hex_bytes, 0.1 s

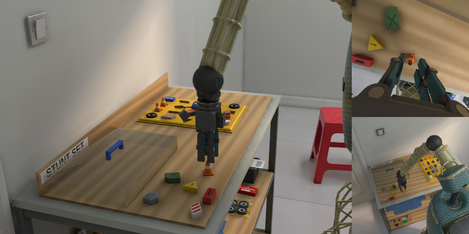R 78 634 1244, 0 100 0, 34 0 94, 32. Camera 1512, -1 38 92, 100 3 0

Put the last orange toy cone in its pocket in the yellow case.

8047F88AB800800800B68
